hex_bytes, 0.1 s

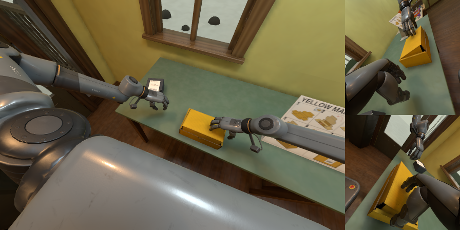R 250 564 219, 0 100 4, -84 -2 55, 80, tips 17 -2 124, 28 95 125, 6 95 124, -17 95 121. L -72 569 375, 9 100 2, -99 9 -14, 30, tips 16 -24 123, 26 -70 125, 6 -70 124, -15 -70 121. Base. Head 21 60. Camera 686, 0 87 50, 100 0 0

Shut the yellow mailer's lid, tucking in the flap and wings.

80F7E980E8008008002D4800800800800800800800800800800800800800800800800800800B02800800800800800800800800800800800800800800800800800
